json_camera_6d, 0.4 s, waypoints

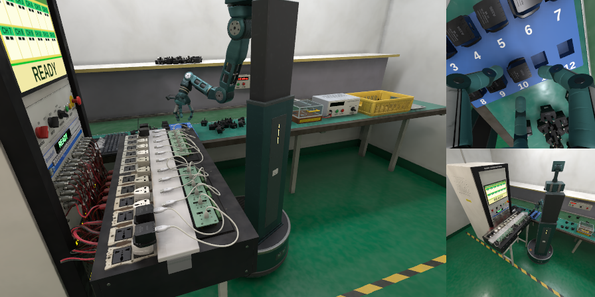R -253 -195 1494, -5 89 46, 59 -34 73, 60, tips 0 -39 153, 33 19 153, -33 19 153. Base. Camera 540, -2 -91 -41
{"arm": {"position": [-0.253, -0.195, 1.494], "rotation": [-0.803, -0.307, 0.511, 0.594, -0.342, 0.728], "gripper": 0.060, "thumb": [0.000, -0.039, 0.153], "index": [0.033, 0.019, 0.153], "middle": [-0.033, 0.019, 0.153]}, "base": [0.000, 0.000, 0.000]}

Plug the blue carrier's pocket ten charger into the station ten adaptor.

{"arm": {"position": [-0.247, -0.181, 1.502], "rotation": [-0.737, -0.213, 0.641, 0.675, -0.284, 0.681], "gripper": 0.060, "thumb": [0.000, -0.039, 0.153], "index": [0.033, 0.020, 0.152], "middle": [-0.033, 0.019, 0.153]}, "base": [0.000, 0.000, 0.000]}
